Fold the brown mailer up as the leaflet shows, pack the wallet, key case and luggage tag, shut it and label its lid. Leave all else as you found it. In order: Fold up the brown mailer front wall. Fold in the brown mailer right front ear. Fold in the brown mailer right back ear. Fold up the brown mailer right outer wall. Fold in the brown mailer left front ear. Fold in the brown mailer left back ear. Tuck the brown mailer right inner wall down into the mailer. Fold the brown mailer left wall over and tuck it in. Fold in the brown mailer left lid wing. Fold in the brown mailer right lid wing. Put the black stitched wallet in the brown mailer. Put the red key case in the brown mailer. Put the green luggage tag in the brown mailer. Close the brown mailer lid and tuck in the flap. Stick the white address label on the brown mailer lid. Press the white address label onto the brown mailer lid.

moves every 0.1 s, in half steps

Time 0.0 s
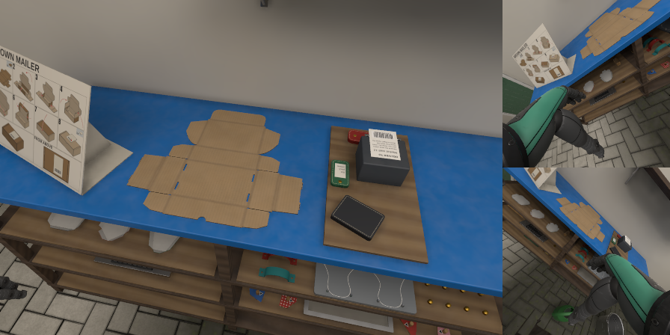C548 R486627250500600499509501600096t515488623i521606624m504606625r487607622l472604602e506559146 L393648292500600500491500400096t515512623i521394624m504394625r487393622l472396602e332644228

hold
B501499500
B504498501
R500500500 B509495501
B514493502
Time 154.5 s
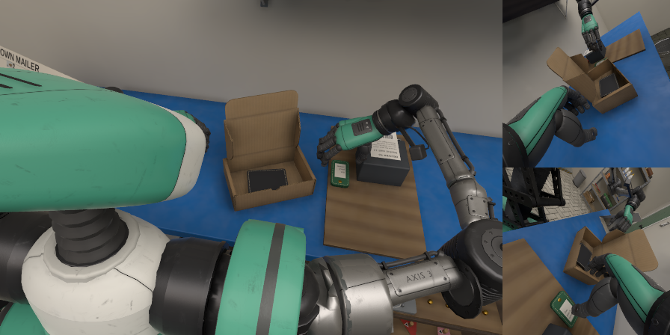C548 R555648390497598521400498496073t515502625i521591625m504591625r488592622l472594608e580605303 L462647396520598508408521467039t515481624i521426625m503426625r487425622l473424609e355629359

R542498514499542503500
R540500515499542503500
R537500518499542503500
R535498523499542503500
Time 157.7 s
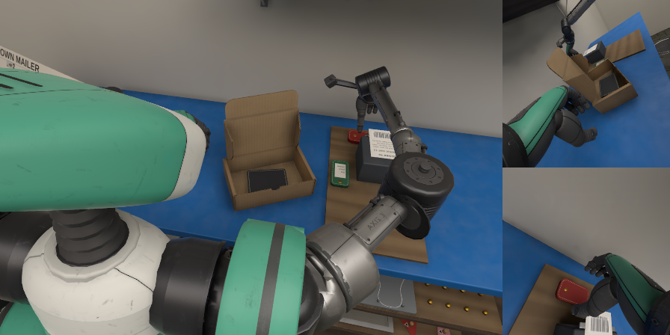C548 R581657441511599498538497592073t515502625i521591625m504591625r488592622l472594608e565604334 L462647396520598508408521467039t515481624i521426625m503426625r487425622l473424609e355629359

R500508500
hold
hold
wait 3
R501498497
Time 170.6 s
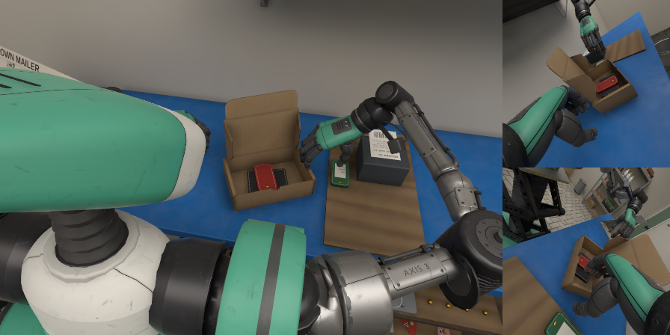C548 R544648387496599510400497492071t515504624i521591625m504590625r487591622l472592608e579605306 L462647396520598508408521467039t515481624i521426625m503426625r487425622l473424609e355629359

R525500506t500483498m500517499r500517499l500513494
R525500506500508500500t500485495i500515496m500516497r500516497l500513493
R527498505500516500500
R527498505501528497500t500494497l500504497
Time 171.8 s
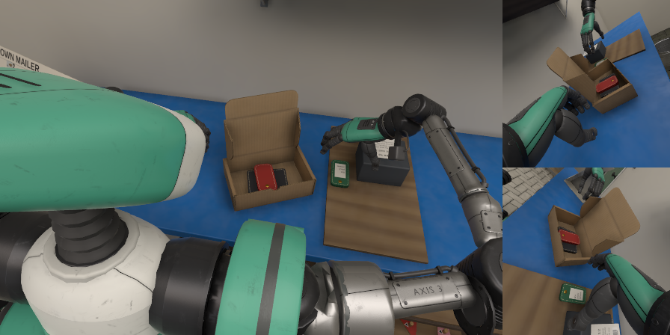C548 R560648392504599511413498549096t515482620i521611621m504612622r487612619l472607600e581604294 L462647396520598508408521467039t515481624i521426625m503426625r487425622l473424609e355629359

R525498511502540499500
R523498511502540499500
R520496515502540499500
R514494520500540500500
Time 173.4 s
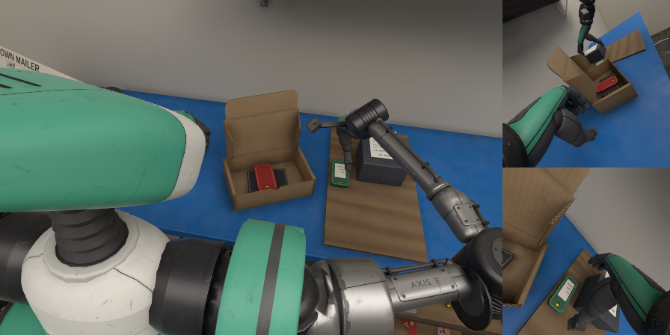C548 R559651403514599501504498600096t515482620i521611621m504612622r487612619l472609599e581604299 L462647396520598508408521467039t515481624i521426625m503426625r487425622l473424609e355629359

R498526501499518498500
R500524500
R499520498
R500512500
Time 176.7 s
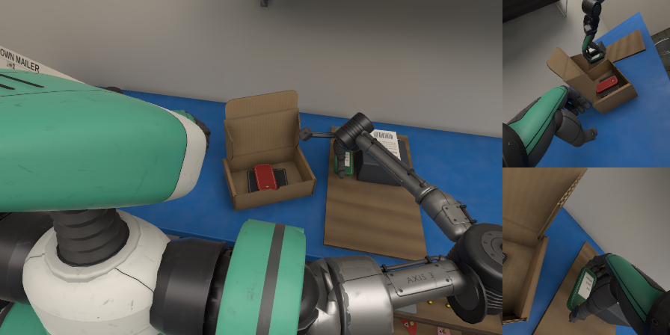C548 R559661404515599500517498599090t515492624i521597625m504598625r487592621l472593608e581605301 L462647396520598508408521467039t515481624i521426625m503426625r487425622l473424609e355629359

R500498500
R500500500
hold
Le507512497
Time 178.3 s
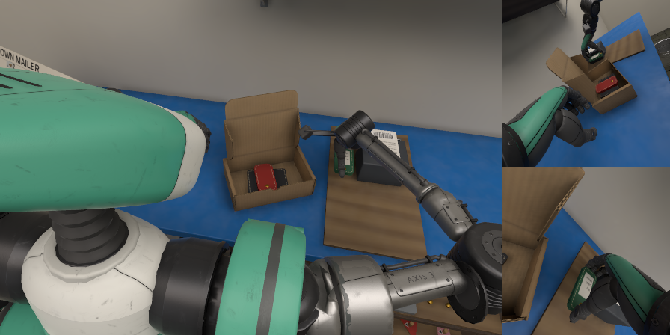C548 R559660404515599500517498599091t514492624i521597625m504598625r487592621l472593608e581605301 L462647396520598508408521467039t515481624i521426625m503426625r487425622l473424609e372653353

R500496500 L495502509497502499500t500503500i500497500m501496500r500497500l500497500
R500480500 L480510542490502493500t500505500i500495500m501494500r500495500l500494500
R500464500 L473518574485506487500m500495500l500495500
R501456497 L493528589481506482500
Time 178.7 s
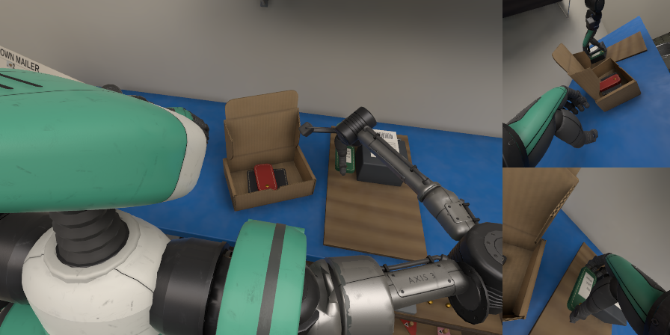C548 R559656404515599500517498599091t514492624i521597625m504598625r487592621l472593608e581604301 L459649403523597502408523467048t515485624i521422625m504421625r487421622l472419609e371653353

R502458495498498501500 L531534581483506482500r500499500
R510462489501488502500 L567536559484506483500
R516468482501476502500t501514503 L589534536484506483500
R521476473500466500500 L600532522484506483500
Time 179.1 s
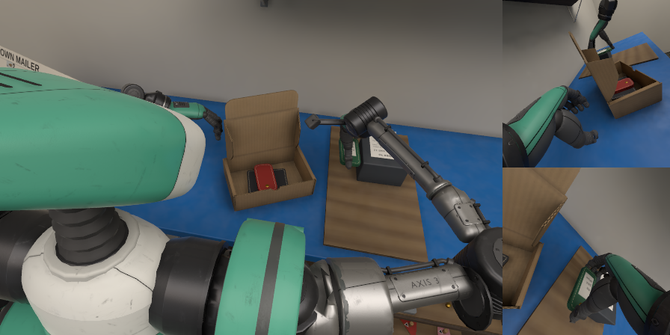C548 R560650402514599501512498599091t514492624i521597625m504598625r487592621l472593608e581603297 L468655415534594490410529468049t515485624i521421625m504421625r487421622l473418609e383653358

R521486468500462500500 L603532518484506483500
R516496464500460500500 L604532516486506484500
R505500463500458500500 L604532510488504488500e565482521
R487502466500458500500 L604532505492502493500e549472526
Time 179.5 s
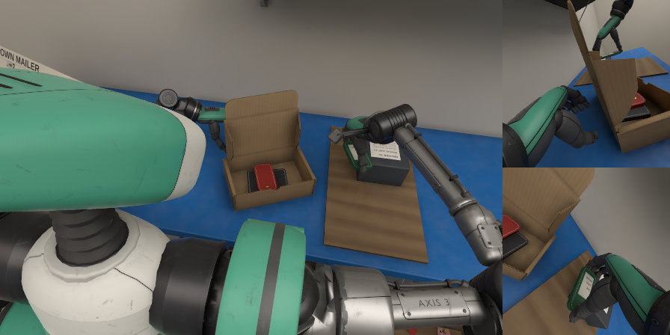C548 R564647395514599505481498598091t514491624i521597625m504598625r487592621l472593608e582602287 L491663418544587476412535468049t515486624i521421625m504421625r487420622l473418609e399652362

R470502474500458500500 L595528500e547474520
R460502481498458501500 L562518491502498499500
R460500485498458501500 L529504482
R459500488500458500500 L508498479
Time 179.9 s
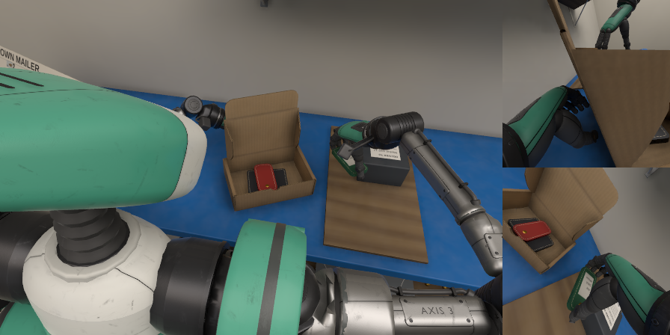C548 R557648391511599508454498589091t514491624i521597625m504598625r487592621l472593608e582602285 L504667417545586475413536468050t515486624i521421625m504421625r487420622l473418609e405649364

R457500489500458500500 L504498480
R459500488500458500500 L501500488
R459502488500458500500
R460502490500458500500
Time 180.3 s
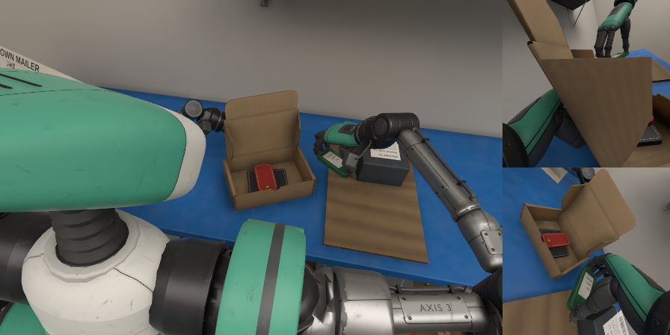C548 R549648389509599512430498572091t514491624i521597625m504598625r487592621l472593608e582602286 L505666415545586476413536468049t515485624i521421625m504421625r487420622l473418609e404650363

R460500490498458501500
R460500490498458501500
R459500488500458500500
R459500488500458500500
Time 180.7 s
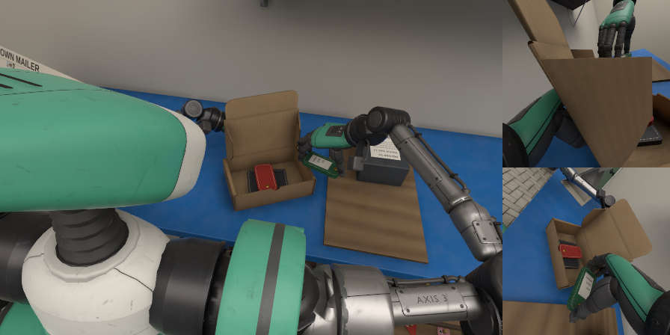C548 R540648387505599513412498548091t514491624i521597625m504598625r487592621l472593608e582603291 L505666415545586476413536468049t515485624i521421625m504421625r487420622l473418609e404650363

R459500488500458500500e498494529
R459500488500458500500e497496528 Lt501501500
R460500490500460500500e496498530
R459502488500460500500
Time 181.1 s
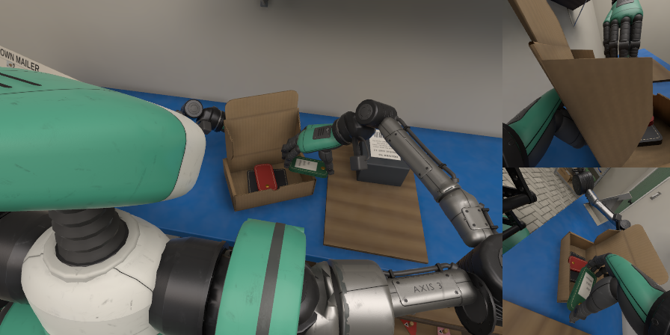C548 R533648385502599515403498524091t514491624i521597625m504598625r487592621l472593608e581603297 L505666415545586476413536468050t515486624i521421625m504421625r487420622l473418609e404650363

R460502490500460500500
R459502492500462500500
R458502495500466500500
R458504500
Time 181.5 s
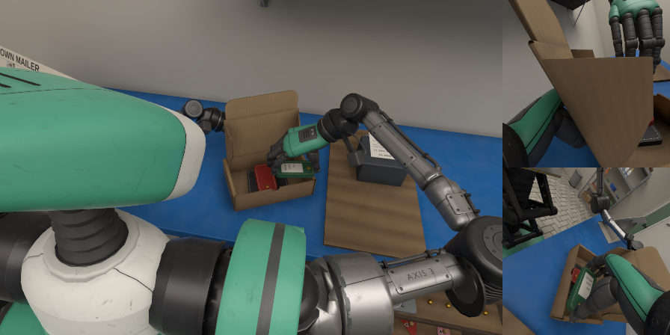C548 R524649383497599515400498495091t514491624i521597625m504598625r487592621l472593608e580604304 L505666415545586476413536468050t515486624i521421625m504421625r487420622l473418609e404650363

R459506506498492501500
R462508513 Lt501500501
R465510519500500500500
R467510524
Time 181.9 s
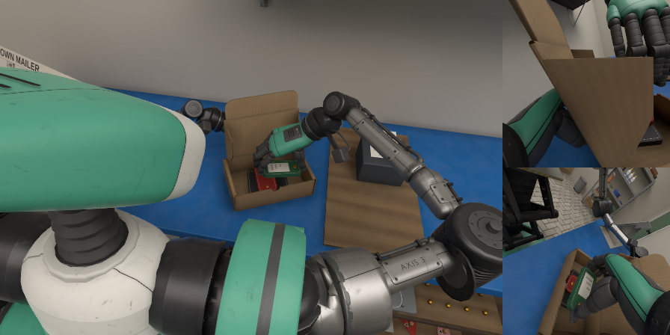C548 R516650385496599514400498491091t514491624i521597625m504598625r487592621l472593608e578605310 L505666415545586476413536468050t515486625i521421625m504421625r487420622l473418609e404650363

R471512527
R471512529e487498534
R476516529 Lt500500499
R482526528
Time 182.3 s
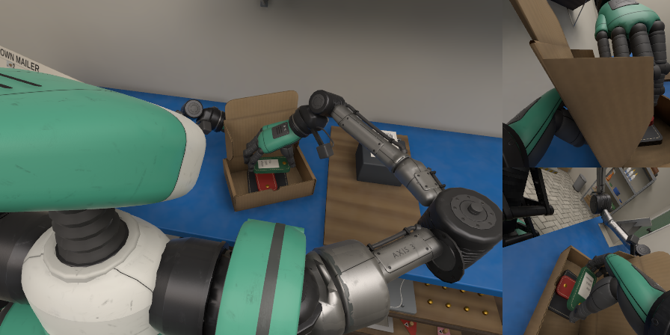C548 R511653391497599514400498491091t514491624i521597625m504598625r487592621l472593608e575605317 L505666415545586476413536468050t515486625i521421625m504421625r487420622l473418609e404650363

R490540522
R497554512
R500558504
R500552500
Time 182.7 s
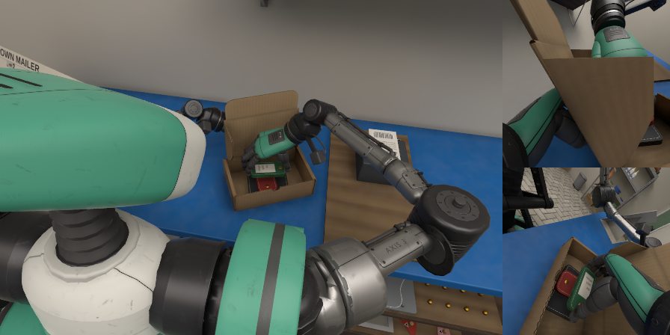C548 R509662394497599514400498491091t514491624i521597625m504598625r487592621l472593608e574609320 L505666415545586476413536468050t515486624i521421625m504421625r487420622l473418609e404650363

R500536500
R500518500
R500506500
hold
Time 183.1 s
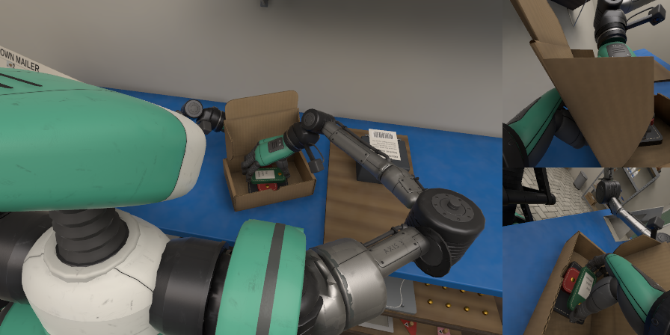C548 R509668394496599514400498491091t514491624i521597625m504598625r487592621l472593608e573610320 L505666415545586476413536468050t515486624i521421625m504421625r487420622l473418609e404650363

hold
Rt501513503i499491501m501495501
Rt500506502i499496501m500498501
Rt500501500i500501500m500501500
Rt500499500r500501500l500501500
Rt500499500i500501500m500502500r500502500l500502499
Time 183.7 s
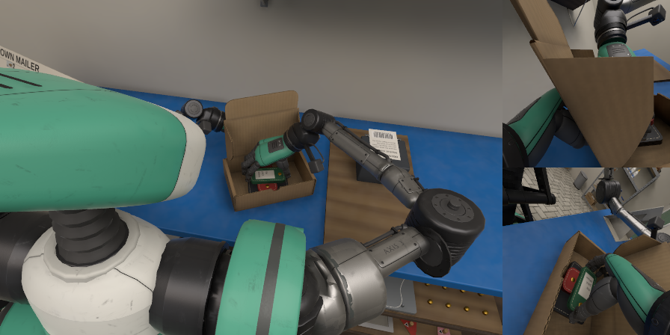C548 R509668394496599514400498491093t514490624i521599625m504599625r487592621l472593608e574610320 L505666415545586476413536468050t515486624i521421625m504421625r487420622l473418609e404650363

Rt500498500i500502500m500502500r500503500l500503499
Rt500498499i500503500m500504500r500504500l500503499
Rt500497499i500505500m500506500r500509500l500507497
Rt501498500i500504499r500508500l500508496
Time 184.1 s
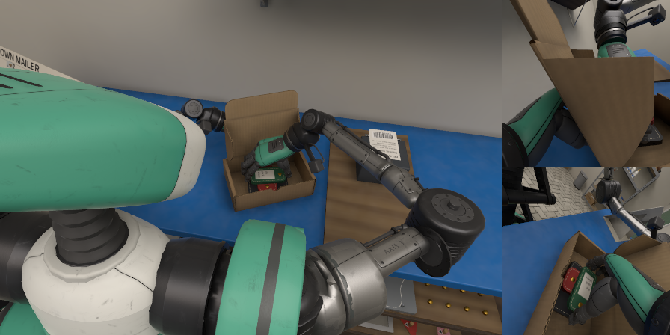C548 R509668394496599514400498491096t514488623i521603625m504603626r487597622l472597606e574611320 L505666415545586476413536468050t515486624i521421625m504421625r487420622l473418609e404650363

Rt501501501r500507500l499508496
Rr500505500
R499488498l500502499
R499472498
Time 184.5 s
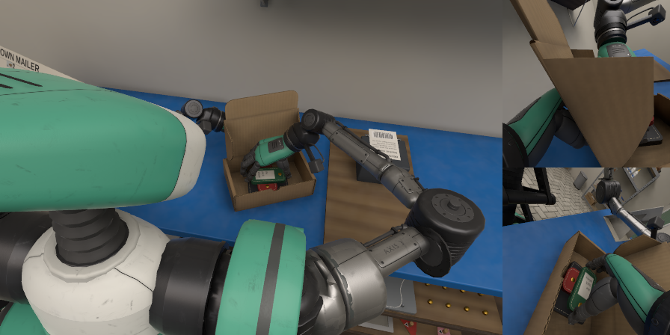C548 R509668394496599514400498491096t515489623i521601626m504606626r487606622l472604602e574610320 L505666415545586476413536468050t515486624i521421625m504421625r487420622l473418609e404650363

R501458497
R501456497t500502501i500503499r500499500e502482499
R499456489t500510501i500497500m500494500r500494500l500496502e506478493
R497456479t500512501i500492500m500489500r500488500l500491505
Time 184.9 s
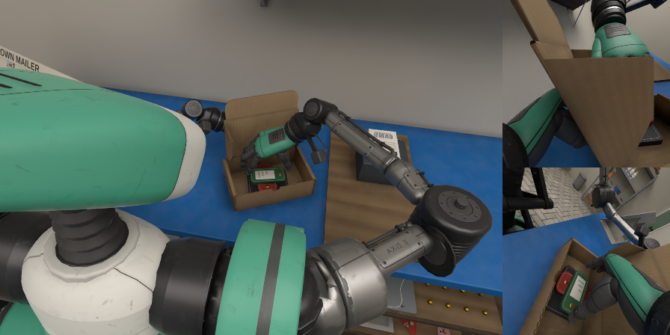C548 R509659393497599514400498491095t515491624i521599626m504604626r487604622l472603603e574607319 L505666415545586476413536468050t515486624i521421625m504421625r487420622l473418609e404650363

R499452474502504510500t500512500i500493499m500489499r500488500l500493504
R499444478505510524500i500495498m500489500r500488500l500497502
R501442484507514534500i500494499m500488500r500488500l500495502
R499440489507514539500t499503498i500489500m500488500r500488500l500491503
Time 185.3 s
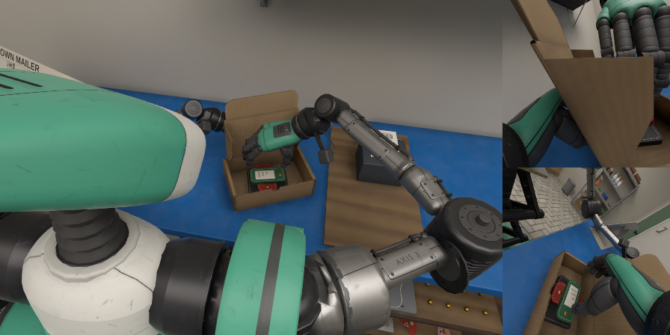C548 R509649389484597518401485497070t515504625i521590625m504589625r487587622l472595607e578606311 L505666415545586476413536468050t515486624i521421625m504421625r487420622l473418609e404650363

R498438496509514540500t500508500i500488500m500488500r500488500l500491502
R497438499509514540500t500513500i500488500m500490500r500495500l500490501
R499438503509514540500t500512500i500495500m500495500r500495500l500489500
R500438504508514541500t499500500i500499500m500499500l500494500
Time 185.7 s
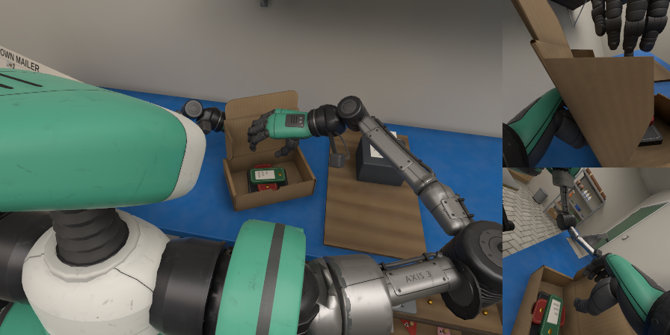C548 R508638389464590525408462504047t515514624i521576625m504576625r487577622l472583609e580607302 L505666415545586476413536468050t515486624i521421625m504421625r487420622l473418609e404650363

R501438506508514541500t500503500i500496500m500497500l500496500
R501440506509514538500t500501500i500498500m500498500l500498500
R501446506507514534500m500499500
R499456507507512530500t501508499i500497499m500498499
